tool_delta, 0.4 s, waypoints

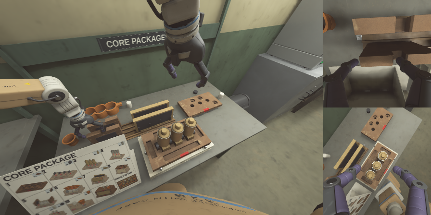R 77 187 292, 26 90 35, 81 -1 -58, 69, tips 0 -43 146, 0 42 147. L -377 536 299, 1 100 -1, 92 -1 40, 81, tips 0 49 146, 0 -49 147. Base. Camera 688, 0 74 68, 100 0 0

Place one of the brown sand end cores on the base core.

R500500500500500500501t500500500i500500500 L500500511500500500489t500495500i500507500 B500500500
